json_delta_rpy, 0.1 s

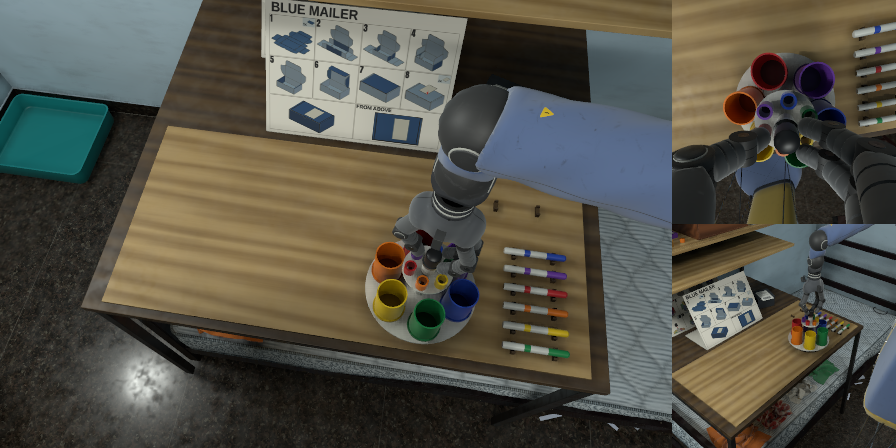R 607 -360 998, 0 0 -100, -41 -91 0, 27, tips 0 -26 177, 15 24 178, -15 24 178. Base. Camera 268 -207 1797, 44 1 -90, 0 -100 -1

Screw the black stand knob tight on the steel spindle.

{"arm": {"position": {"x": -0.4, "y": -0.6, "z": -0.4}, "rotation": {"roll": 0.0, "pitch": -0.1, "yaw": 10.2}}}
